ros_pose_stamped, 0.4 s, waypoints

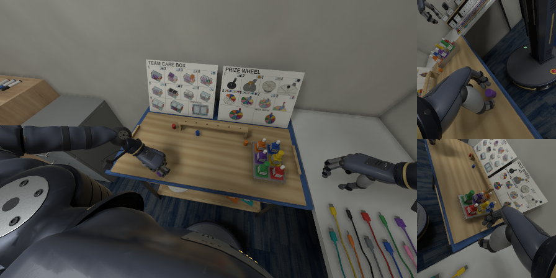R 430 -279 193, 0 0 -100, 58 82 0, 32, tips 15 23 125, 24 71 126, 7 70 125, -10 41 66, -22 39 59. L 273 338 39, 0 1 -100, -6 100 1, 35, tips 14 -22 124, 23 -72 126, 6 -72 125, -10 -40 66, -21 -39 59. Base. Head 23 53. Camera 119 29 625, 56 24 -79, 39 -92 0
right_pose: {position: {x: 0.4304, y: -0.2791, z: 0.1928}, orientation: {x: 0.304, y: 0.953, z: -0.002, w: 0.000}}
right_gripper: {position: 0.0320}
right_thumb: {thumb_x: 0.0152, thumb_y: 0.0233, thumb_z: 0.1246}
right_index: {index_x: 0.0237, index_y: 0.0706, index_z: 0.1259}
right_middle: {middle_x: 0.0066, middle_y: 0.0702, middle_z: 0.1255}
right_ring: {ring_x: -0.0098, ring_y: 0.0405, ring_z: 0.0658}
right_little: {little_x: -0.0215, little_y: 0.0392, little_z: 0.0593}
left_pose: {position: {x: 0.2733, y: 0.3379, z: 0.0388}, orientation: {x: 0.029, y: -1.000, z: -0.003, w: 0.002}}
left_gripper: {position: 0.0349}
left_thumb: {thumb_x: 0.0144, thumb_y: -0.0219, thumb_z: 0.1243}
left_index: {index_x: 0.0232, index_y: -0.0716, index_z: 0.1257}
left_middle: {middle_x: 0.0060, middle_y: -0.0720, middle_z: 0.1250}
left_ring: {ring_x: -0.0096, ring_y: -0.0401, ring_z: 0.0656}
left_little: {little_x: -0.0215, little_y: -0.0393, little_z: 0.0593}
base: {forward: 0.0000, left: 0.0000, turn_left: 0.000}
head: {pan: 0.400, tilt: 0.917}

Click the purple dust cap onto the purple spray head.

right_pose: {position: {x: 0.4303, y: -0.2795, z: 0.1928}, orientation: {x: 0.304, y: 0.953, z: -0.002, w: 0.000}}
right_gripper: {position: 0.0319}
right_thumb: {thumb_x: 0.0145, thumb_y: 0.0235, thumb_z: 0.1246}
right_ring: {ring_x: -0.0098, ring_y: 0.0406, ring_z: 0.0651}
right_little: {little_x: -0.0213, little_y: 0.0392, little_z: 0.0593}
left_pose: {position: {x: 0.2733, y: 0.3379, z: 0.0327}, orientation: {x: 0.034, y: -0.999, z: -0.003, w: 0.002}}
left_gripper: {position: 0.0189}
left_thumb: {thumb_x: 0.0161, thumb_y: -0.0350, thumb_z: 0.1224}
left_index: {index_x: 0.0231, index_y: -0.0618, index_z: 0.1248}
left_middle: {middle_x: 0.0060, middle_y: -0.0646, middle_z: 0.1242}
left_ring: {ring_x: -0.0097, ring_y: -0.0404, ring_z: 0.0653}
left_little: {little_x: -0.0213, little_y: -0.0393, little_z: 0.0590}
base: {forward: -0.0001, left: 0.0000, turn_left: 0.000}
